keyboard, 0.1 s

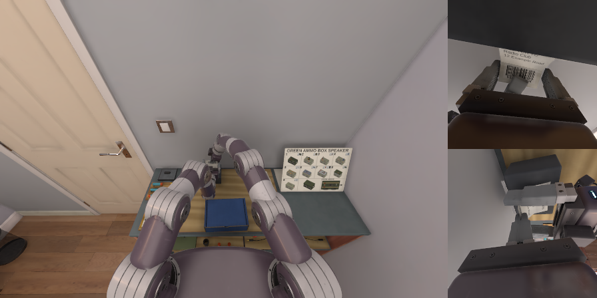R -75 703 611, -34 93 17, 0 18 -98, 0. L -80 719 620, 0 5 100, -100 -1 0, 88. Base. Camera 864, 0 70 71, 100 0 0

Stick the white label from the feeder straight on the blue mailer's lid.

R> r6 s1 x1 L> a3 r3 s10 k3 e1 j1
